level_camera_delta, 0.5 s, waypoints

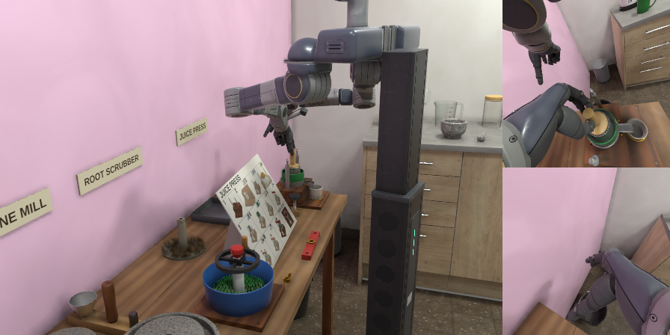R 59 474 2035, -53 84 11, 22 0 98, 96, tips 15 -12 123, 24 106 124, 6 106 125, -10 40 66, -22 39 60. L 151 509 1818, 24 97 2, -1 3 -100, 20, tips 14 -27 124, 25 -63 125, 6 -62 124, -10 -43 56, -22 -42 51. Base. Camera 725, -1 30 95, 100 4 0

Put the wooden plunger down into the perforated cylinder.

R500500500500500500500t500500500i500500500m501501500l500500500 L498473500500500500514t500506500i499493500m501490501r500503507l501502508 B500500500
